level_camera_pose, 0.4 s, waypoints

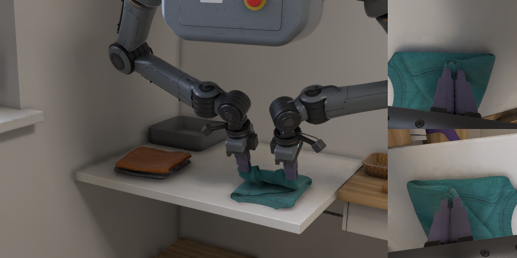R 272 527 1520, 19 90 40, -39 44 -81, 5. L 149 524 1578, 19 90 40, 39 -44 81, 6. Base. Camera 603, 0 26 97, 100 -1 0
R568632630519590540461544419005 L537631645519590540539456581006 B500500500

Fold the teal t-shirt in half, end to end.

R566640626521587544462549421003 L535639640521587544538451579004
